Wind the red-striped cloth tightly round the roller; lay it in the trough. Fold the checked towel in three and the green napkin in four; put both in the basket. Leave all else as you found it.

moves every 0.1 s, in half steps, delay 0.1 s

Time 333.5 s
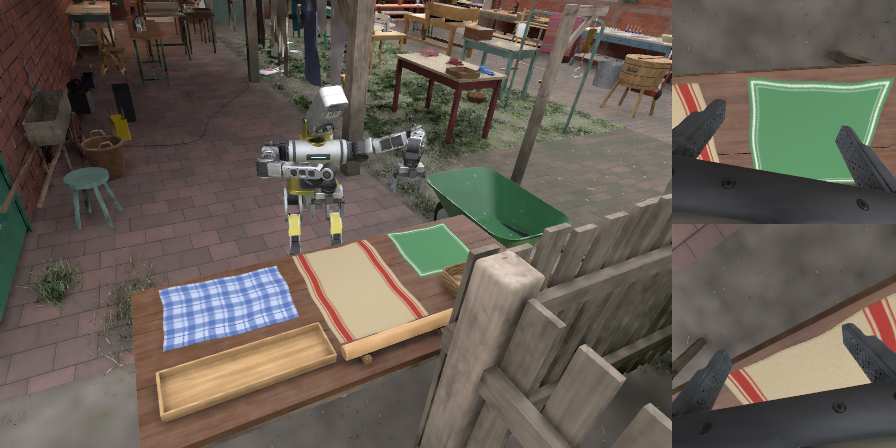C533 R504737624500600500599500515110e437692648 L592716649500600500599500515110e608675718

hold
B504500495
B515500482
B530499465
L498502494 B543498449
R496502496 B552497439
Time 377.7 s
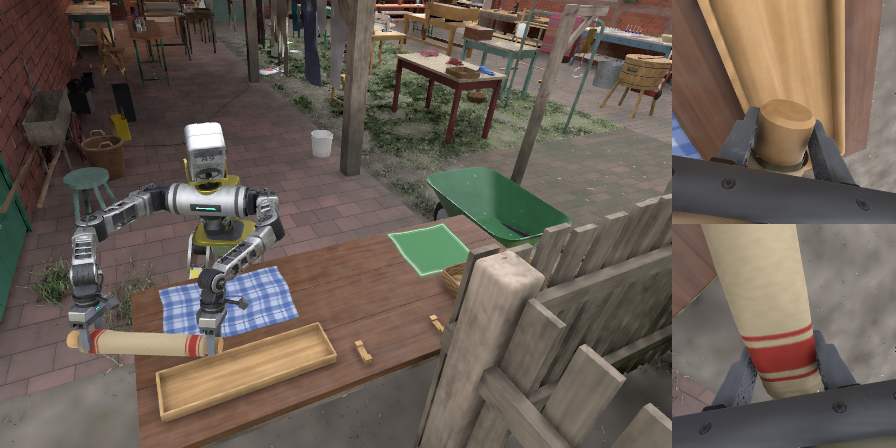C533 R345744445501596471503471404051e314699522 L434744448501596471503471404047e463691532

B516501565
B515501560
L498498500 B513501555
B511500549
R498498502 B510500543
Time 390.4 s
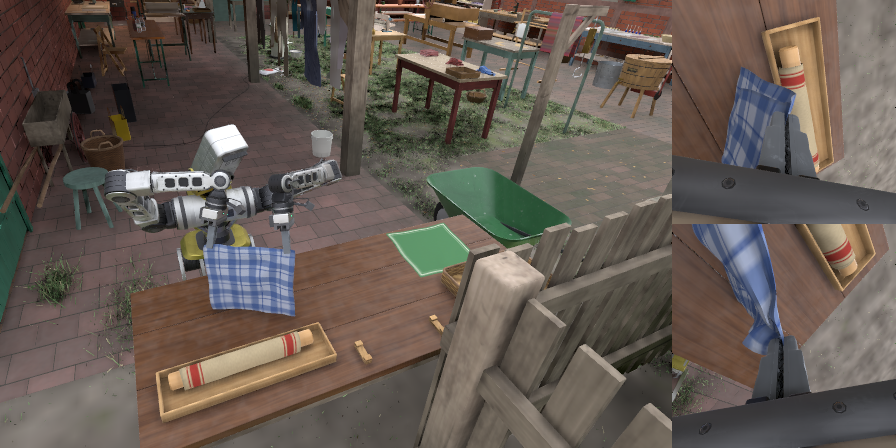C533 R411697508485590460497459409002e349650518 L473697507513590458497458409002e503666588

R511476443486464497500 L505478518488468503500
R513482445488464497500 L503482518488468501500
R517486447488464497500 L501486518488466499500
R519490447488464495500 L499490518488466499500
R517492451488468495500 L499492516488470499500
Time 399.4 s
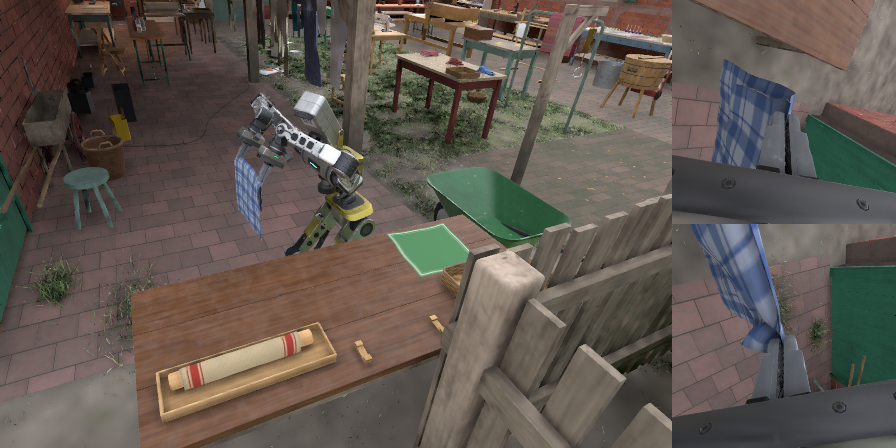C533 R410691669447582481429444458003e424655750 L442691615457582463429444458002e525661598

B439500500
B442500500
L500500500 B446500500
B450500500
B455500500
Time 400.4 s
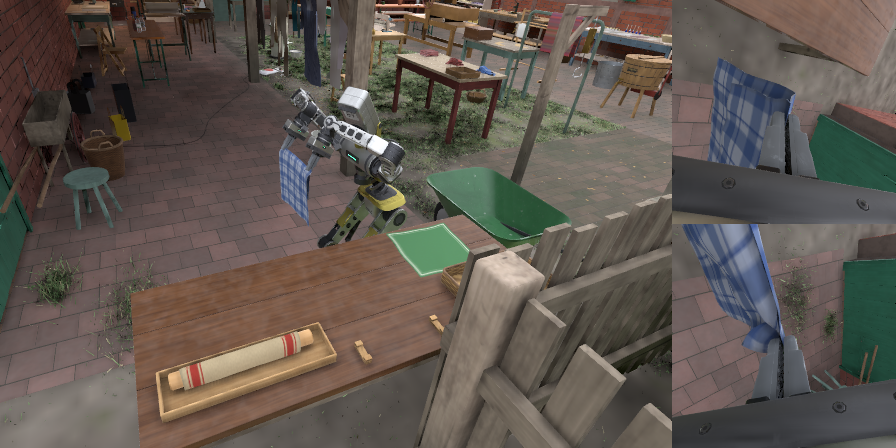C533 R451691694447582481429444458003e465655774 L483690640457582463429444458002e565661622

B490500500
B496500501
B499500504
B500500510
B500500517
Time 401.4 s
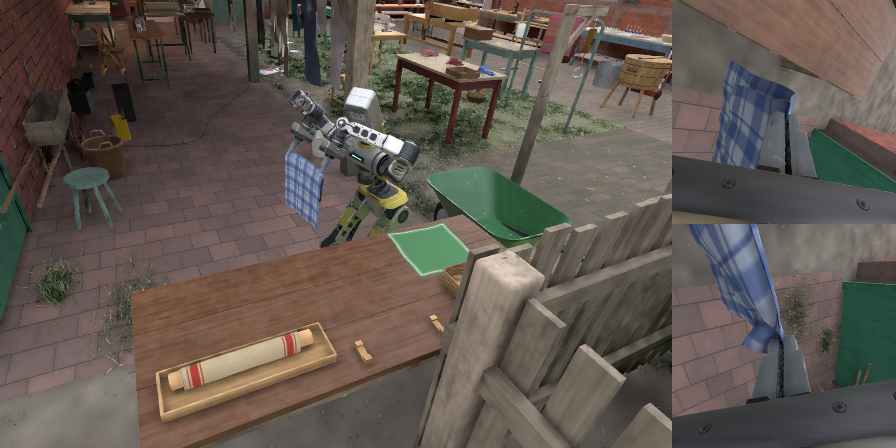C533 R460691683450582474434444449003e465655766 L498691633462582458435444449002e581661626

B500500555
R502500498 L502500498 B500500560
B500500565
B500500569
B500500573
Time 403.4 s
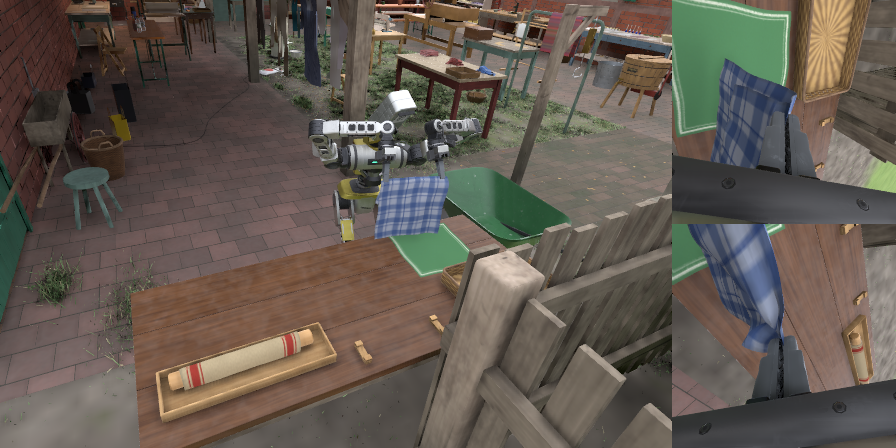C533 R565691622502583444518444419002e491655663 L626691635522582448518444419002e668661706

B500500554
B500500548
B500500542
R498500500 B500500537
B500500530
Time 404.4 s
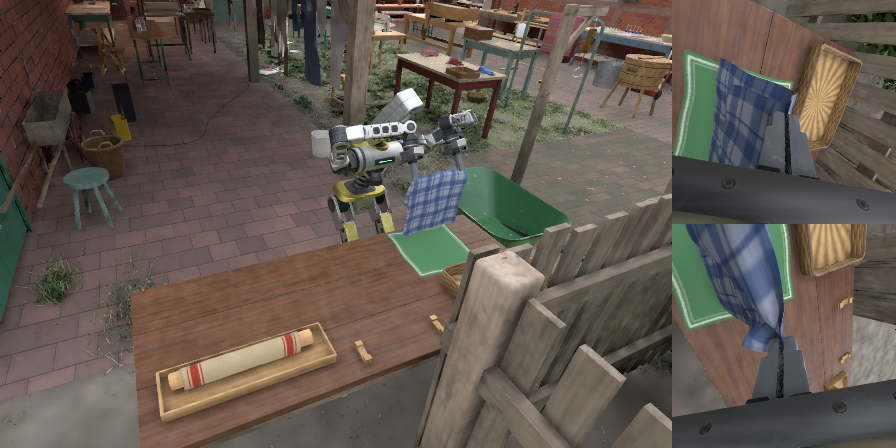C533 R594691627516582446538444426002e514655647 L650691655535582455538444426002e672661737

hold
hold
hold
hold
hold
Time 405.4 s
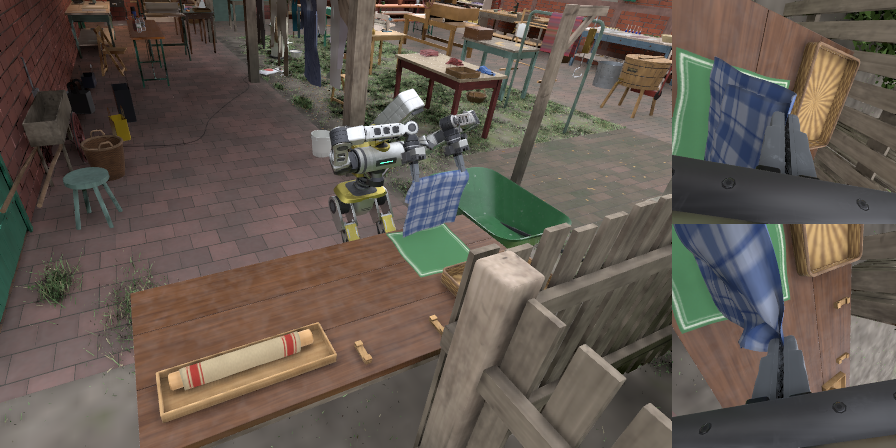C533 R595691622516582446537444426002e515655644 L651690651534582455537444426002e673661734

B554500496
B558500495
B559500495
B555499496
B546499496
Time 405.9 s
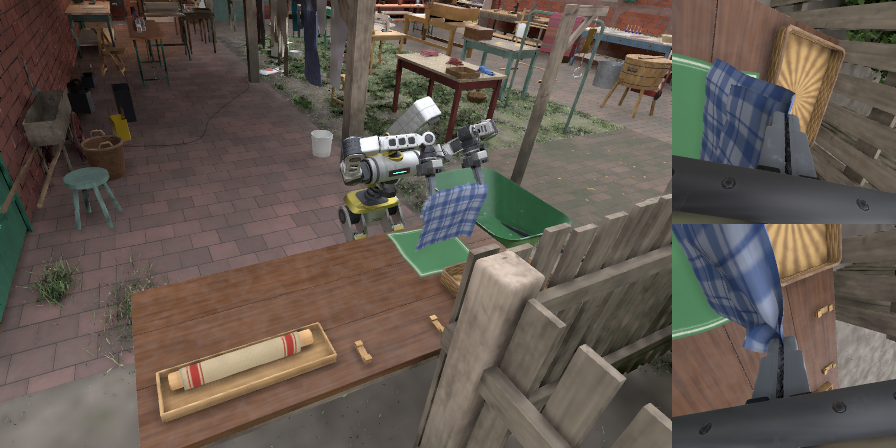C533 R607691594515583446536444425002e527655619 L664691621534582454536444426002e687661706

B535500497
B522500498
hold
hold
hold
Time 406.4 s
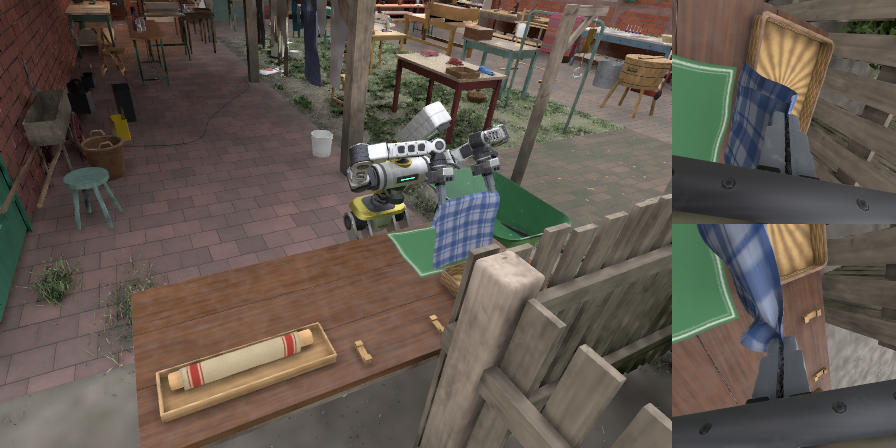C533 R612691581514583446536444425002e533655604 L669691608533583454536444425002e694661689

hold
hold
hold
hold
hold
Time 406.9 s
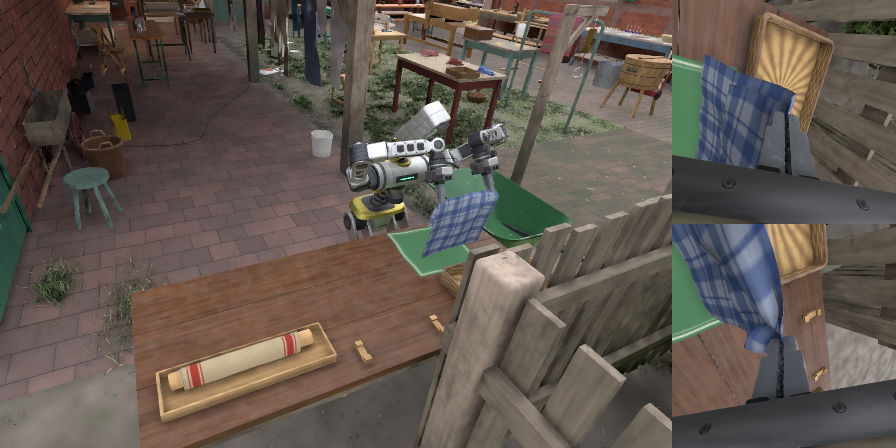C533 R612691582515582445536444425002e533655604 L669691609533582454536444425002e693661690

hold
hold
hold
hold
hold
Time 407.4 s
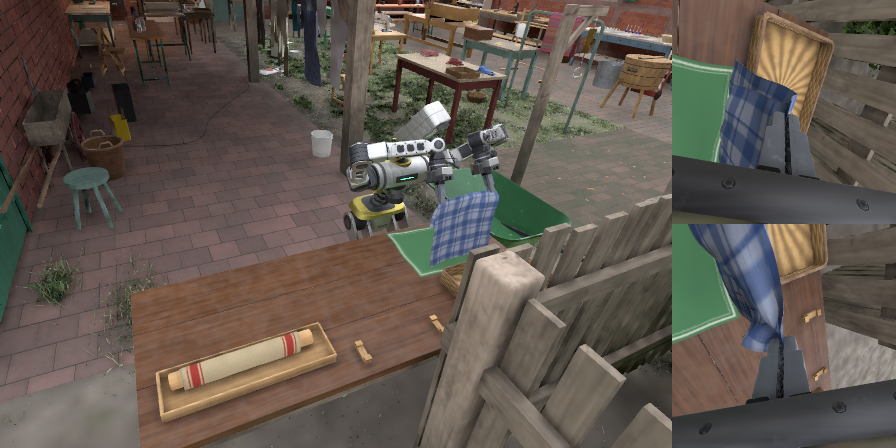C533 R612691582515583445536444425002e533655604 L669691609533582454536444425002e693661690

hold
hold
hold
hold
hold
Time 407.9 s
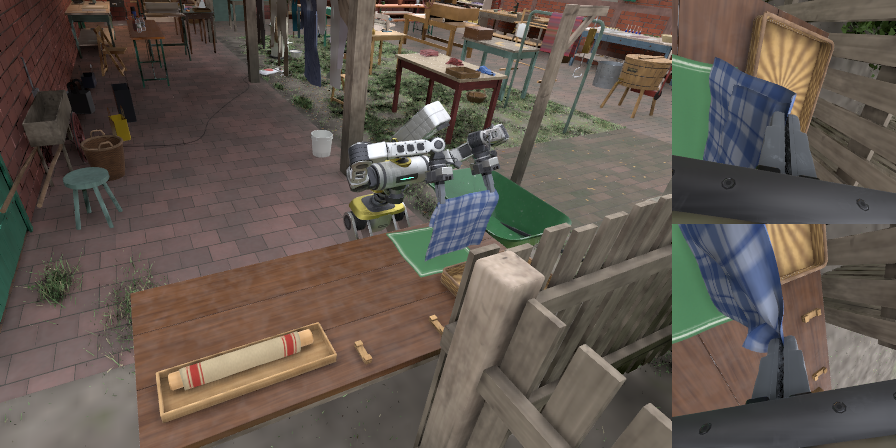C533 R612691582515583445536444425002e533655604 L669691609533582454536444425002e693661690

hold
hold
hold
hold
hold
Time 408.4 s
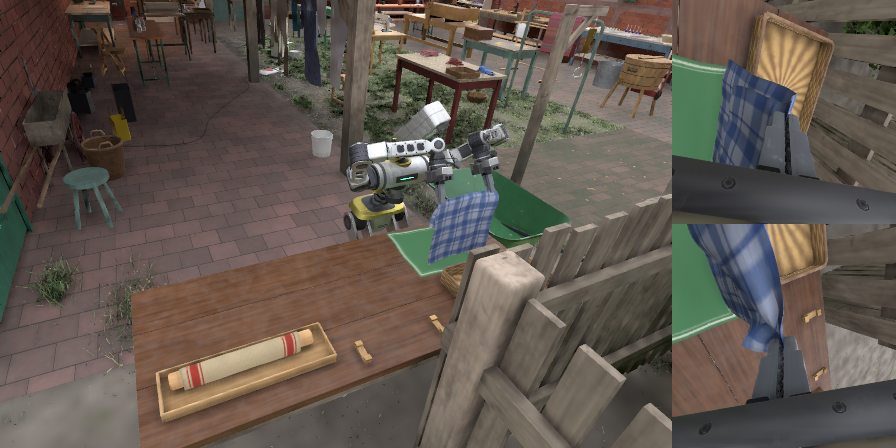C533 R612691582515583445536444425002e533655604 L669691609533582454536444425002e693661690

hold
hold
hold
hold
hold
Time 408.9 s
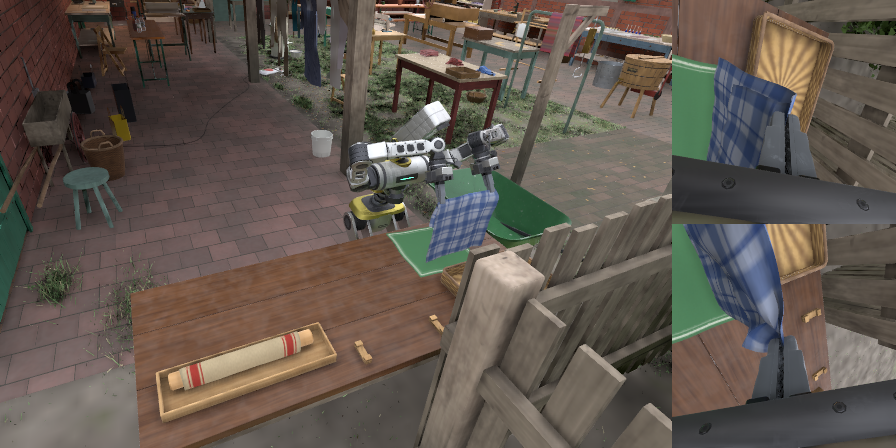C533 R612691582515583445536444425002e533655604 L669691609533582454536444425002e693661690

hold
hold
hold
hold
hold
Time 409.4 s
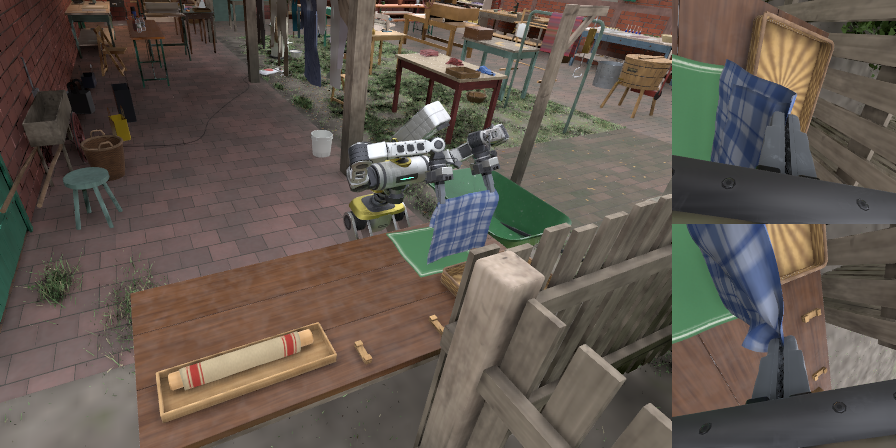C533 R612691582515583445536444425002e533655604 L669691609533582454536444425002e693661690

hold
hold
hold
hold
hold
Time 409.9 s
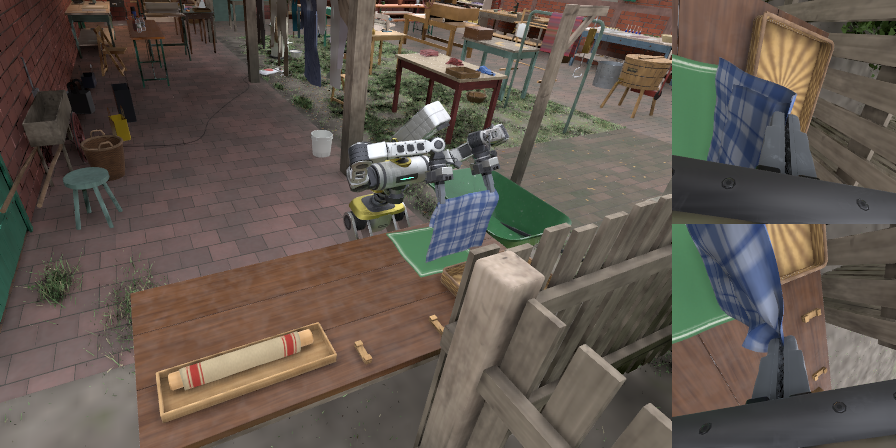C533 R612691582515583445536444425002e533655604 L669691609533582454536444425002e693661690

hold
hold
hold
hold
hold
hold
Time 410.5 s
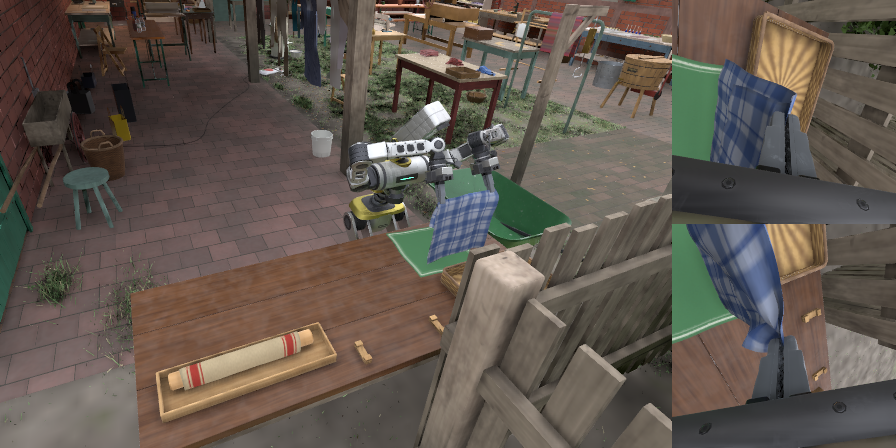C533 R612691582515583445536444425002e533655604 L669691609533582454536444425002e693661690

hold
hold
hold
hold
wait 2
R512490493 L512490495
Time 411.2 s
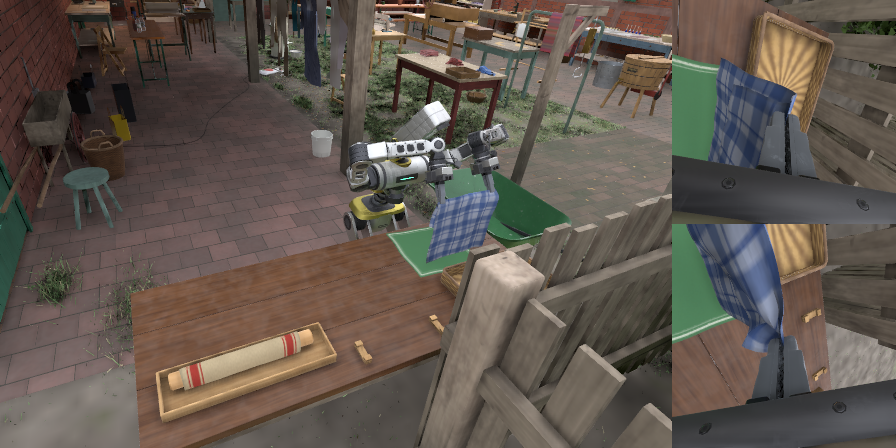C533 R612691582515583445536444425002e533655604 L669691609533582454536444425002e693661690

R523480489 L521482491
R529478486500498500500 L527480488500498500500
R529480484 L527478486
R529484478 L529482480
R533488474 L533488474
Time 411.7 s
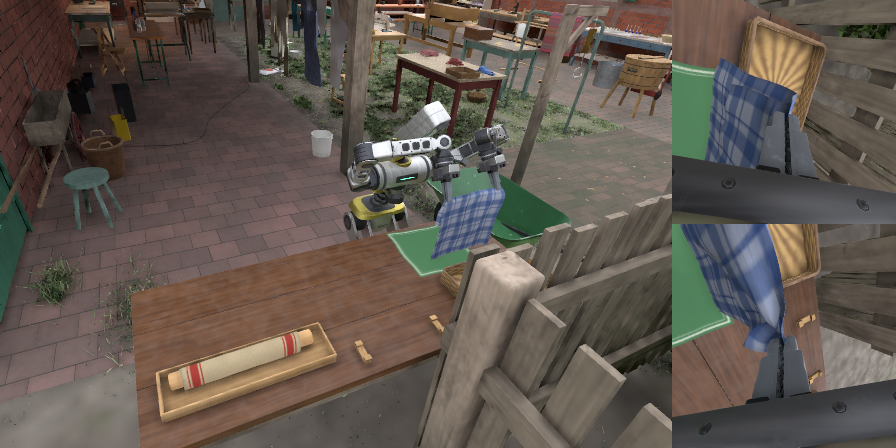C533 R618686579515583446536444425002e539654605 L674686606533583454536444425002e693661689

R534490468 L536492468
R536492466 L536494466
R536496464 L536496466
R536496464 L536496466e493500482
R536498464 L536498464e491498480
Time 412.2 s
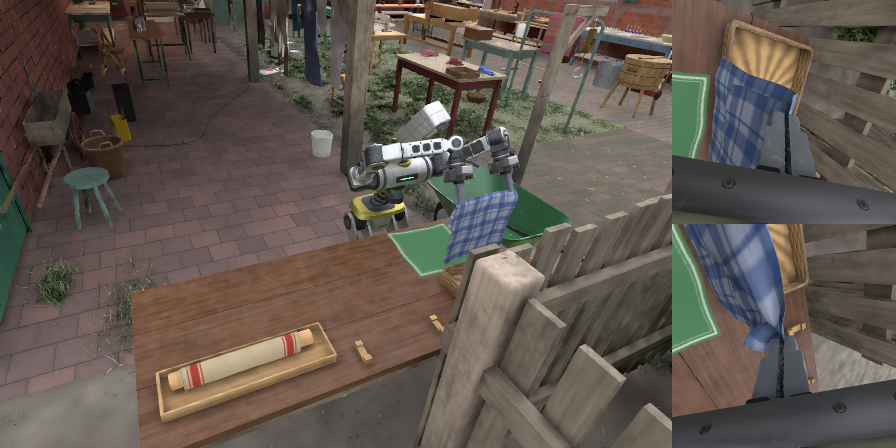C533 R627684570515583446536445425002e549656604 L683684598534583455536444425002e693662685

R534506464 L534504464
R530534462 L530532460
R526562458 L526562458
R522568457 L522568457
R522558457 L522560457
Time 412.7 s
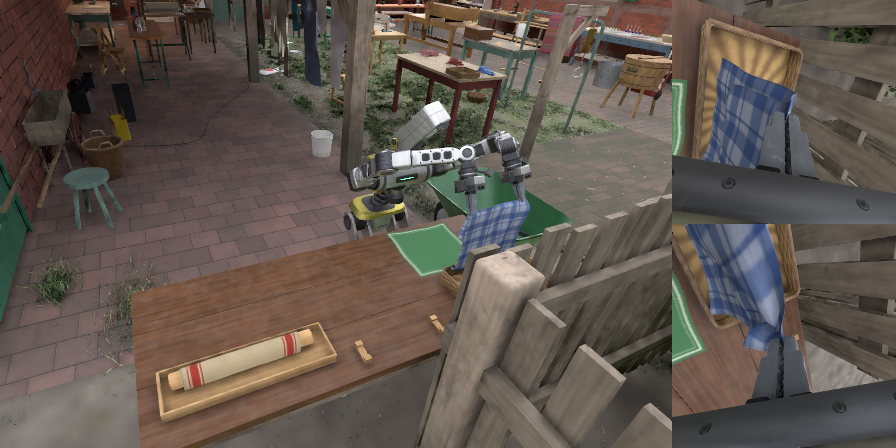C533 R636691560515583446536444425002e559662602 L692691587534582455536444425002e693666679

R520544457498500500500 L520546459498498498500
R520538457496500498500 L520536459
R522536459496498498500 L520534457496500498500e494512474
R522536457494498498500 L521538455494500498500e495514476
R521540455492500496500 L521540455492500496500
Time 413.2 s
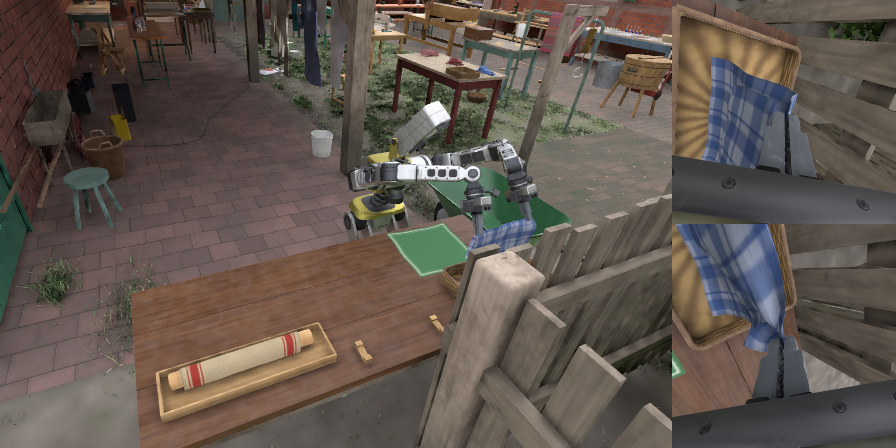C533 R642704548516582444536443426002e565670599 L698704575535581454536443426002e693671671

R521544455492500494500 L523544455492500494500
R521544455492500494500 L521544455490500497500
R523544455490500497500 L521544455490500497500
R523544455490500497500 L524542457490500495500
R521544455490500495500 L523544455490500495500
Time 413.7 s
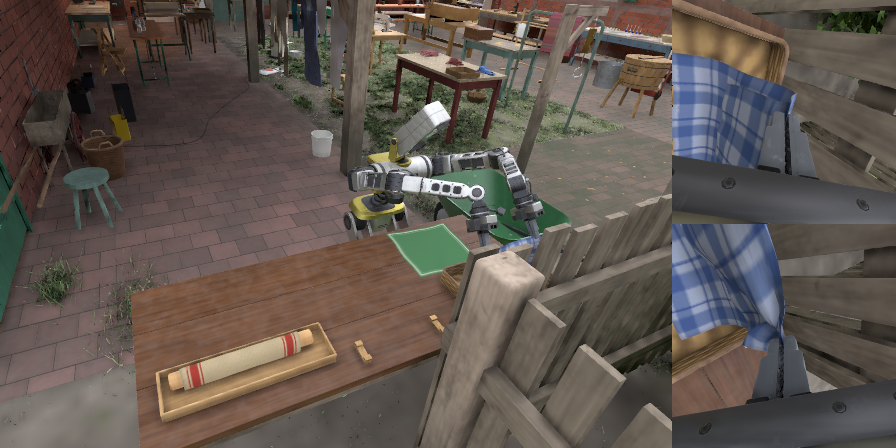C533 R648716535518576438534436431002e571679597 L704716563537576447534436431002e692678663

R521542455490500495500 L521544455490500495500
R522544457492500496500 L520544457492500496500
R514546471 L514544471e489522477
R505546490502500500500 L505546490502500500500
R493546512508500504500 L493546514510500503500
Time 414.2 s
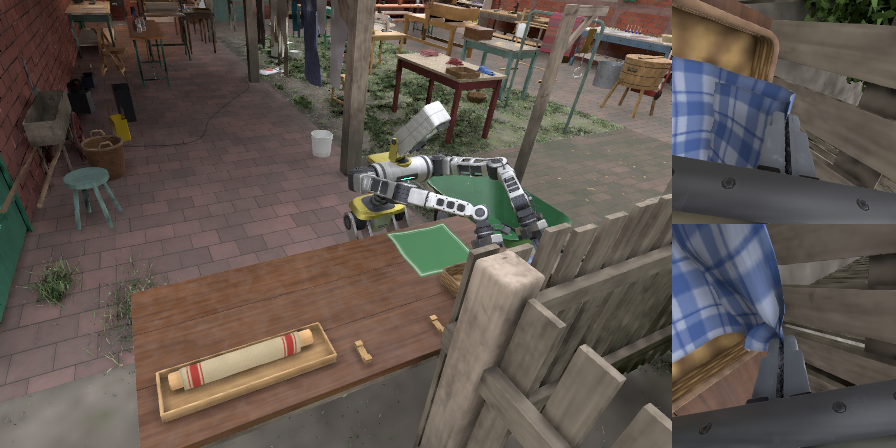C533 R653728524521571433531430435002e580691598 L710728552540571442531430436002e690687656

R486548531514498507500 L486550531517500509500
R480550539519500509500 L482550539519500511500
R480550541521500511500 L480550539519500509500
R480550539521500511500 L480550539519500509500
R480550539521500509500 L482550541521500509500
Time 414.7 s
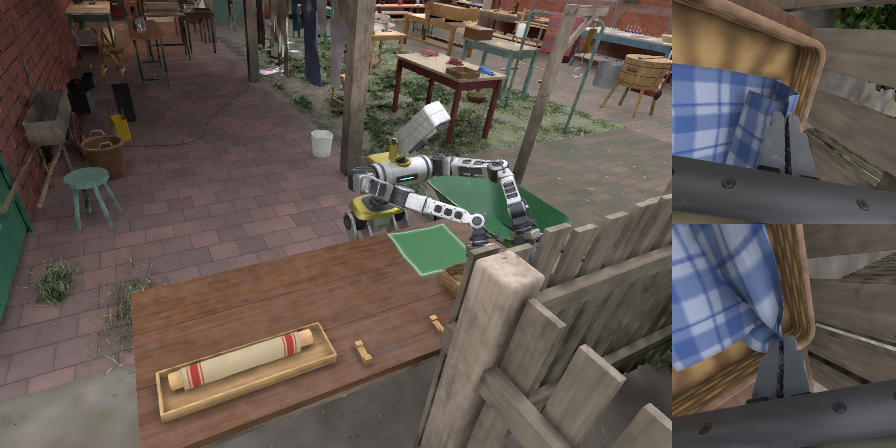C533 R650742532516581443536442427002e576694595 L706741559535581452535442427002e692690657

R480550539521500509500 L482550539521500511500e504506502
R480550539519500511500 L480550539519498511500
R480550541519500511500 L480550539519498509500
R480548539519500509500 L482550541521500509500
R480548539521500509500 L480548539521502509500
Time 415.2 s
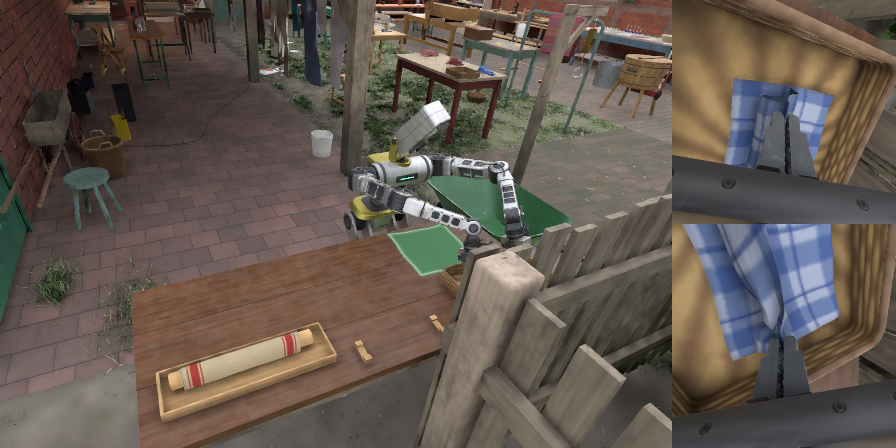C533 R644755543508591459540459418002e574697593 L701755570527591468541459418002e694693658

R482546537519500509500 L482544535519500509500
R489528523512500505500 L489528523
L496508508504500502500
hold
hold
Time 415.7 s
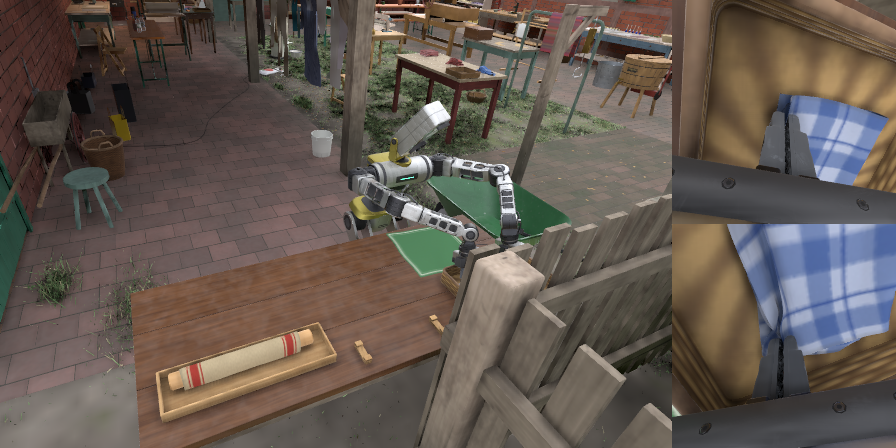C533 R641764550503596471542472414002e573700592 L697764577522595480542472414002e695696658

hold
R498500506500500502515 L498500504502500500515
R495500512502500502516 L495500512504500502517
R489498521510500503500 L489498523508500506500
R486494527516500507503 L486494529514500507500
R486480527514500507500 L488482527516500507500
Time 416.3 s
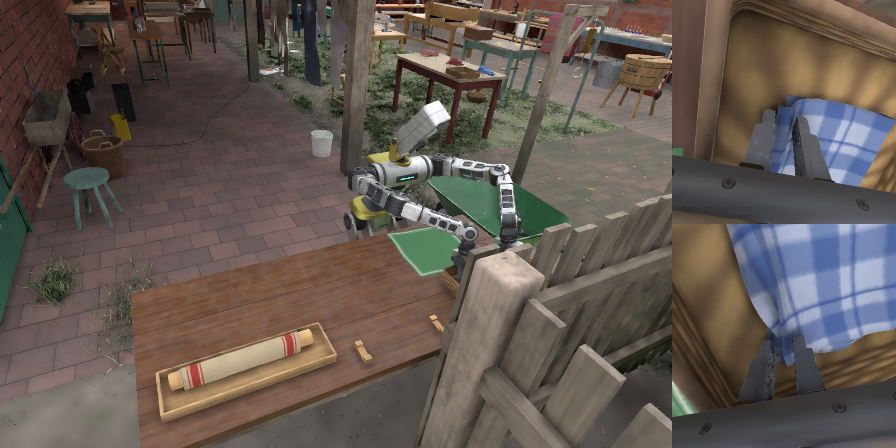C533 R640764553501597474543476413018e572700591 L696764580520597483543476413019e695696659

R489464523512500507508 L491464521512500507510e496478502
R493442514 L495442512506500504500e496468506
R498428508502500502506 L496428506502500500506e494464504
R497432510502504500500e496458508 L494430502502504500500
R495444518502510500503 L488444501502510500503
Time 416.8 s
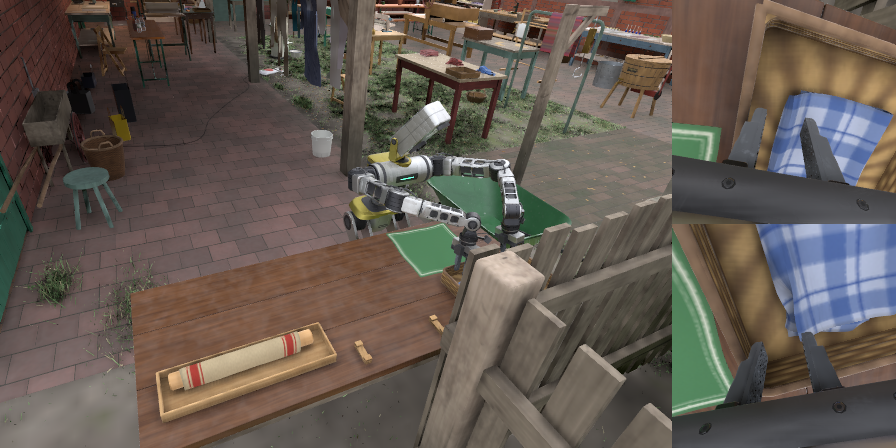C533 R637752558497598483544486411035e571694592 L693752585516598492543486411035e695689660

R490466535502520500500 L478466499502520498500
R487486553504528502500 L470484500502528496500
R486498561504532502500 L464498500502532496500
R484504565504536502504 L462504498502534498505
R484506567504536502500 L460506498502536498500
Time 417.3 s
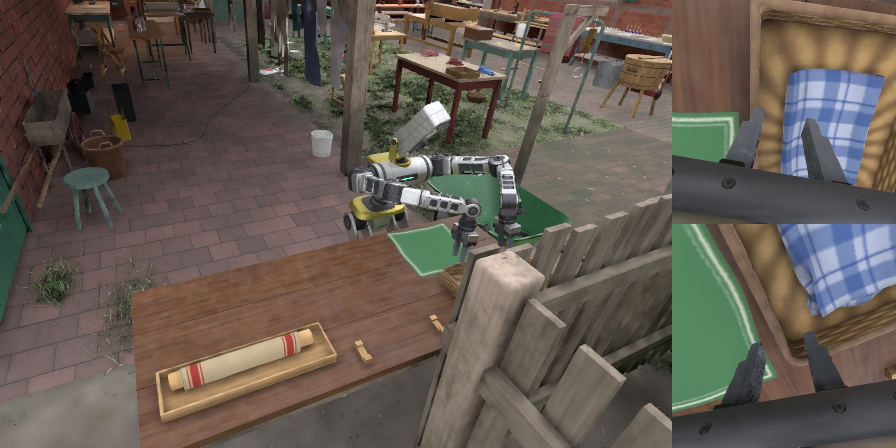C533 R634744568493599486525488404038e568686592 L687744585516598490524487404038e694686661

R486506567504536502500 L460508498502536496500
R486504567504536502500 L462506500502536496500e494494494
R484504567504536502505 L462506498502536496504
R484506569506538500500 L462506498502534496500
R486506567506538500500 L460506500502534498500
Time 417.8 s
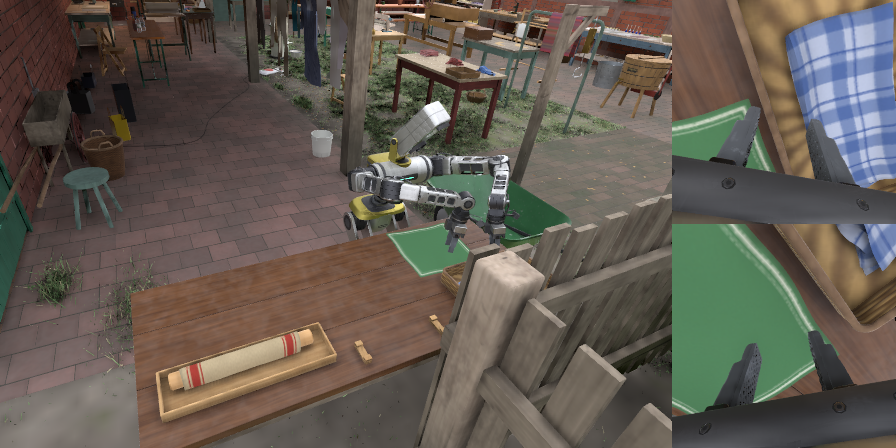C533 R630745587488599493491492401047e565683592 L676745584516598487490488401047e692685659

R486506567504536502500 L460504500502536498500
R484506569504536502504 L460504498502536496504
R484506567504536502500 L460506498504536496500
R486506567506536502500 L460506500504536498500e489496491
R486504569506536502500e498484506 L462506500502534498500
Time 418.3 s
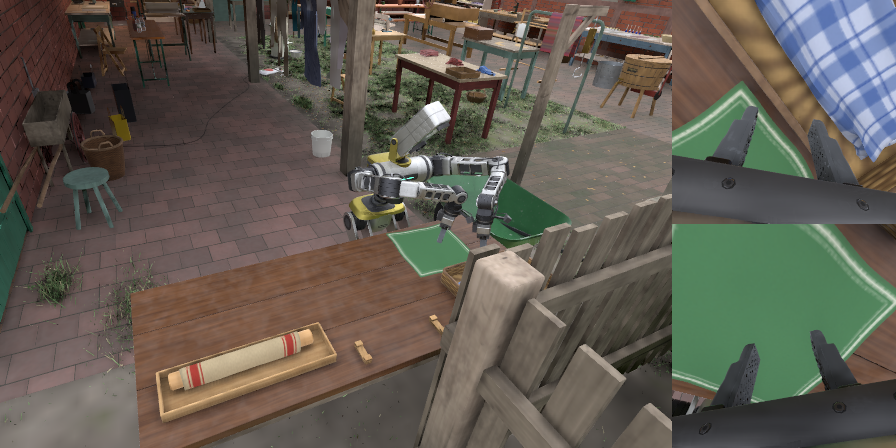C533 R626747606487599501458495410051e563681592 L665747584514598484457492410051e690686657

R486504567504536502504 L462506498502534496504
R486506567504536502500 L460506498502536496500
R486506567504536502500 L460506498502536498503
R486504567504536500500 L460504500502534498500
R486504567504536500504 L460504500502536496500
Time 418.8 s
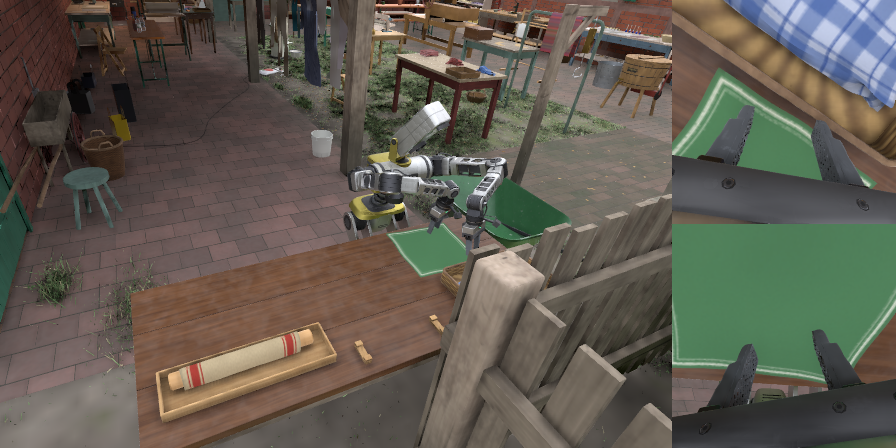C533 R622749624487599510430498429055e563677594 L654748584511598482429495430058e688686654

R486504567506538502500 L460506500502536496500
R488506567506538502500 L460506500502534496504
R488506569504536502500 L460506498502536496500e483498487
R488504563504532502500 L464506500502534498500
R492502539504520500500 L478502501502520498500
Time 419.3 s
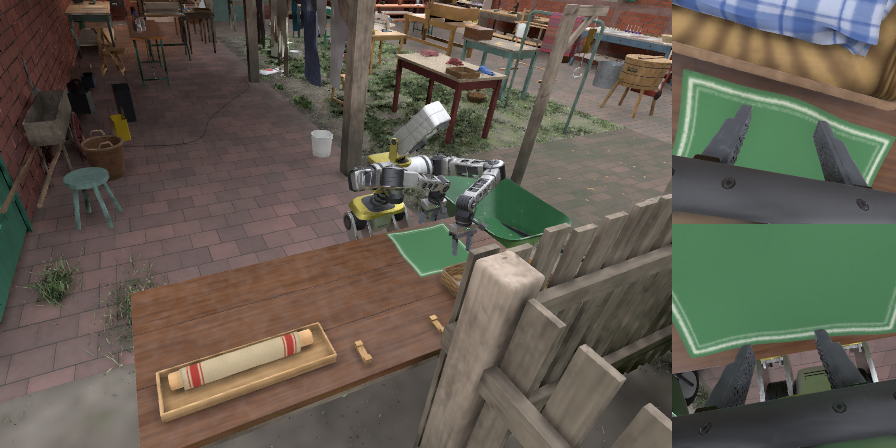C533 R618750643491598517410500457059e565673597 L643750584508598480409499458062e684686650

R499500512502508500503
R500500500
hold
hold
hold
R500532500 L498534500
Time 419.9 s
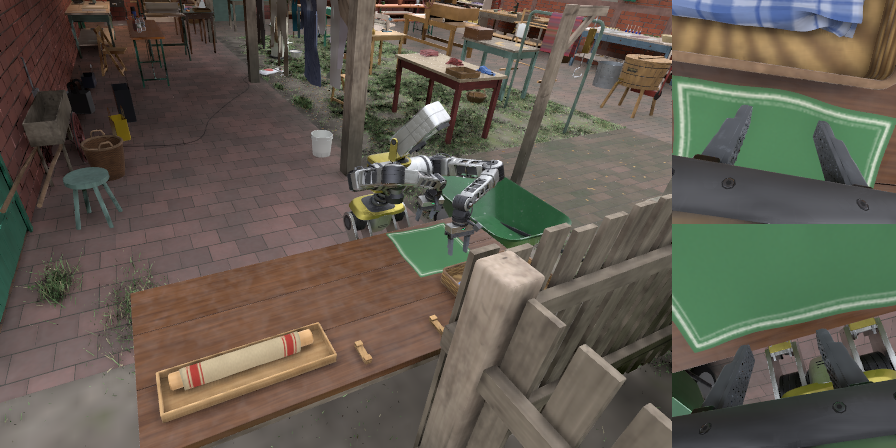C533 R617750648493598520406500466062e565671598 L640750584508598480406500466062e683687649

R498564500 L496566500
R496574500 L496574500
R498564500 L498562500e500526492
R498546502 L498546502e498516494
R500528500 L500530500
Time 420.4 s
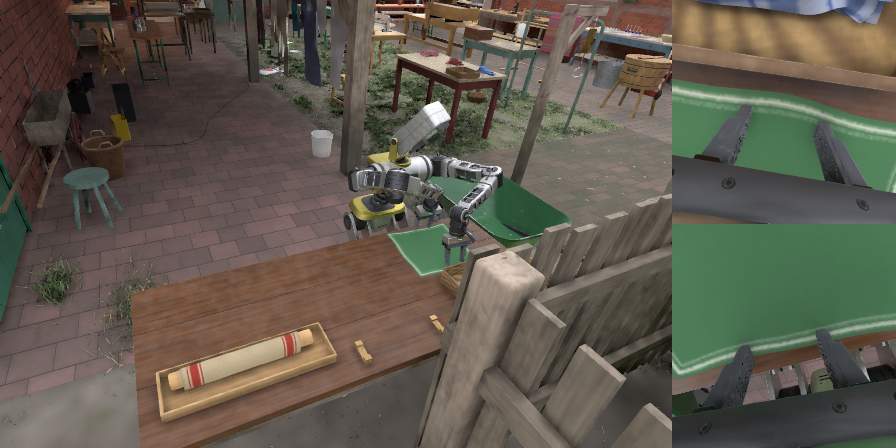C533 R616765648493598520406500466062e570677597 L640764584508598481406500466062e682693647

R500514500 L500514500
R500506498500500500497
hold
R500506498500500500495 L502506500500500500492
hold
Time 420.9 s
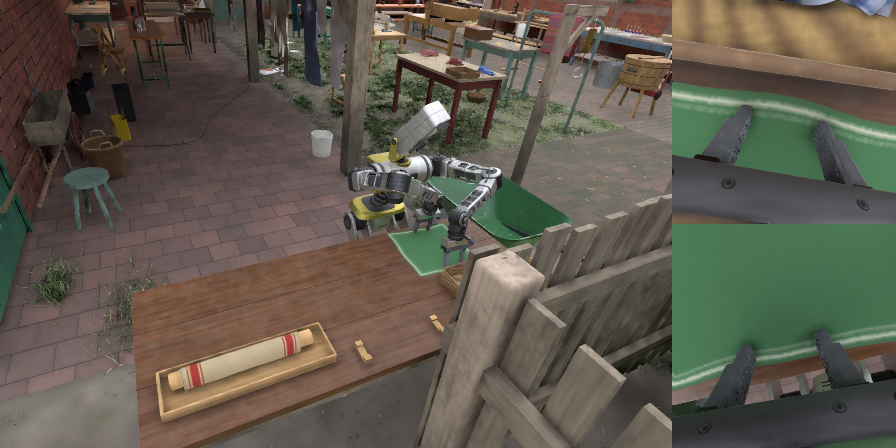C533 R616768648493598520406500466060e571679597 L639768584507598480406500466062e682695646

hold
hold
R500506498500500500490 L502506500502500500490
R500506498500500500490 L500506500502500500490
R500506500500500500490 L500506502500500500490
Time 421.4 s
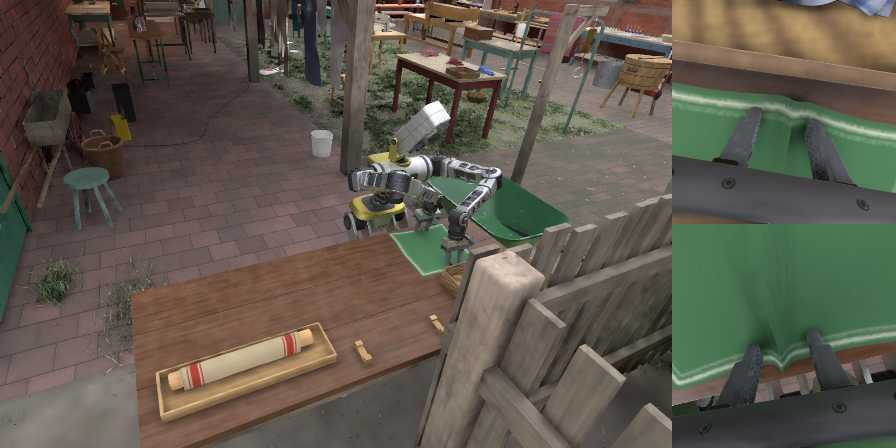C533 R616768648493598520406500466045e571679597 L639768584507598480406500466045e682695646

R500506500500500500490 L502506500500500500490
R500506498500500500490 L502506500502500500490
R500506498500500500490 L502506500502500500490
R500506500500500500490 L500506502500500500490
R500504500500498500490 L502504502500500500490
